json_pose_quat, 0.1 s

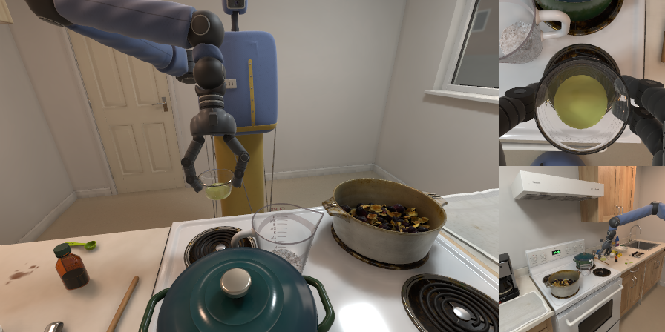R 808 -132 197, 38 -2 -92, -1 -100 2, 72, tips 0 -49 176, 15 45 178, -15 46 178. Camera 1323 -110 464, -91 11 -41, 13 99 -4
{"arm": {"position": [0.808, -0.132, 0.197], "rotation": [0.009, 0.981, -0.006, 0.196], "gripper": 0.072, "thumb": [0.000, -0.049, 0.176], "index": [0.015, 0.045, 0.178], "middle": [-0.015, 0.046, 0.178]}}

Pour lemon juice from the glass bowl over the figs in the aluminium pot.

{"arm": {"position": [0.809, -0.081, 0.209], "rotation": [0.003, 0.980, 0.024, 0.196], "gripper": 0.057, "thumb": [0.000, -0.031, 0.174], "index": [0.015, 0.029, 0.176], "middle": [-0.015, 0.029, 0.176]}}
